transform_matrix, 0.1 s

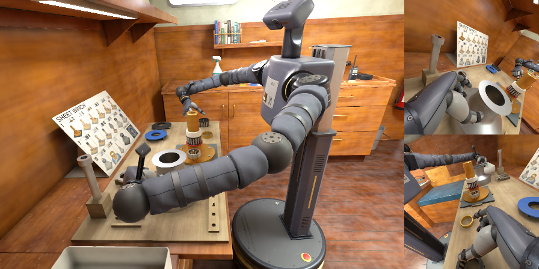R 414 -249 92, -71 32 -62, 40 92 1, 62, tips 15 -6 124, 15 99 125, 7 43 74, -10 40 66, -21 40 59. L 581 343 144, -46 -75 -47, -86 51 1, 44, tips 15 -6 125, 15 -87 126, 6 -43 74, -10 -40 66, -21 -40 59. Base. Camera 454 867 510, -4 -90 -43, -100 6 -4
right matrix: -0.572 0.403 -0.714 0.414 0.246 0.915 0.320 -0.249 0.782 0.008 -0.623 0.092; gripper: 0.062; thumb: 0.015 -0.006 0.124; index: 0.015 0.099 0.125; middle: 0.007 0.043 0.074; ring: -0.010 0.040 0.066; little: -0.021 0.040 0.059
left matrix: -0.238 -0.857 -0.456 0.581 -0.407 0.515 -0.755 0.343 0.882 0.006 -0.471 0.144; gripper: 0.044; thumb: 0.015 -0.006 0.125; index: 0.015 -0.087 0.126; middle: 0.006 -0.043 0.074; ring: -0.010 -0.040 0.066; little: -0.021 -0.040 0.059
base: 0.000 0.000 0.000

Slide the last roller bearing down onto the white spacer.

right matrix: -0.606 0.200 -0.770 0.404 0.126 0.980 0.156 -0.293 0.786 -0.002 -0.619 0.078; thumb: 0.015 -0.005 0.124; index: 0.015 0.098 0.125; middle: 0.007 0.044 0.073
left matrix: -0.238 -0.857 -0.457 0.580 -0.406 0.515 -0.755 0.343 0.882 0.006 -0.471 0.144; thumb: 0.015 -0.005 0.125
